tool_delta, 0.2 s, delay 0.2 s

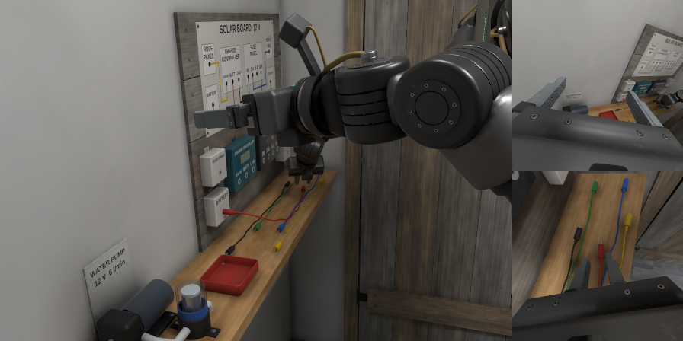R 129 501 1395, -4 74 67, 100 1 6, 29. L -29 106 579, -69 15 71, 72 1 70, 110. Base. Camera 553, -2 31 95, 100 6 0

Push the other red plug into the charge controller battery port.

R504506528508499491500 L500501500 B500500500
